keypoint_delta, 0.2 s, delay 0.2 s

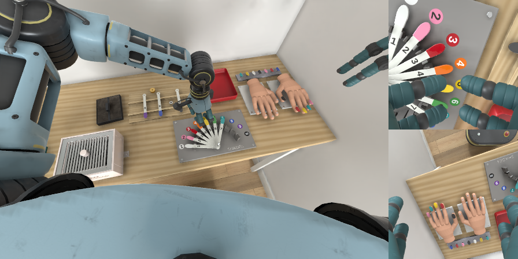R 384 213 229, 0 100 0, -99 0 11, 112, tips 19 -66 131, 19 66 131, -19 66 131, -19 -66 131. L 17 482 304, 1 100 -1, -45 1 90, 12, tips 19 14 109, 19 -14 109, -19 -14 109, -19 14 109. Base. Head 6 63. Camera 1377, 0 89 45, 100 0 0

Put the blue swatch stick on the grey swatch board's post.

R500500500500500500500500500 L387502578530501494467501509t500500500i500500500m500500500r500500500 B500500500
